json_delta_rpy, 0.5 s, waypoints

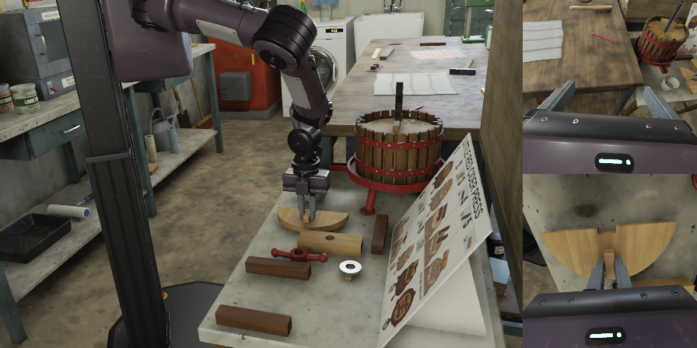R 368 -232 36, 0 0 -100, 86 -52 0, 15. L 483 371 378, 63 -53 -57, -64 -77 0, 110. Base. Camera 75 -1257 624, 16 90 -40, 98 -21 -7

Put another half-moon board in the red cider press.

{"right": {"position": {"x": 32.5, "y": 24.6, "z": 99.7}, "rotation": {"roll": -0.1, "pitch": -0.1, "yaw": -31.0}, "grip": 0.06}, "left": {"position": {"x": -0.4, "y": -0.2, "z": 0.3}, "rotation": {"roll": 0.1, "pitch": 0.0, "yaw": 0.0}}, "base": {"forward": 0.0, "left": 0.1, "turn_left": 0.0}}
